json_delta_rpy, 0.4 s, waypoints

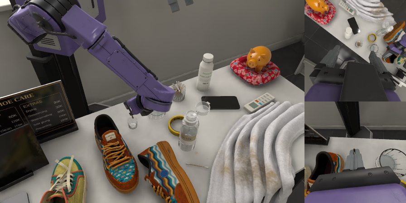R 415 -278 111, -63 36 -69, 50 87 0, 4. L 518 28 355, 44 -24 -87, -29 -95 12, 94. Camera 676 -818 721, -22 67 -71, 95 30 0

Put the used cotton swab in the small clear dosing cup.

{"right": {"position": {"x": -0.5, "y": -0.2, "z": -40.8}, "rotation": {"roll": -0.3, "pitch": -0.1, "yaw": 0.0}, "grip": 0.00}, "left": {"position": {"x": 0.4, "y": -0.2, "z": -0.3}, "rotation": {"roll": 0.2, "pitch": 0.2, "yaw": 0.2}}}
